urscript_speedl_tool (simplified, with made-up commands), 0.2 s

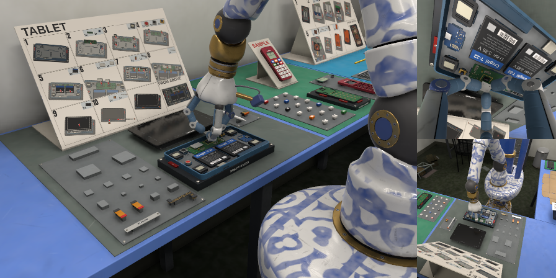R -5 382 786, -20 98 4, -74 -13 -66, 18, tips 0 -18 132, 15 8 133, -14 7 133. Base. Camera 419, 0 45 89, 100 1 0

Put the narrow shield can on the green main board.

speedl(in_tool([0.006, 0.000, 0.021, 0.15, -0.06, 0.01]), a=5)
rq_move(248)
set_thumb([0.000, 0.000, 0.000])
set_index([0.000, 0.000, 0.000])
set_middle([0.000, 0.000, 0.000])
set_base([0.000, 0.000, 0.00])
